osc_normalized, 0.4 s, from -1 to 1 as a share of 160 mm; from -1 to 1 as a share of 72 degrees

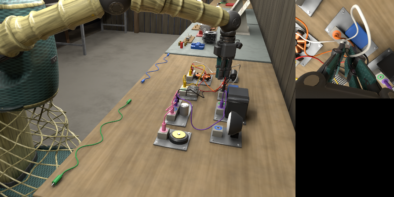R 985 -26 87, 0 0 -100, 27 -96 0, 12. Base. Camera 755 -1140 501, -8 89 -44, 100 10 0

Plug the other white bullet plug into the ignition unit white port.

[-0.014, 0.027, -0.082, 0.000, 0.000, 0.000, 1.00, 0.000, 0.000, 0.000]
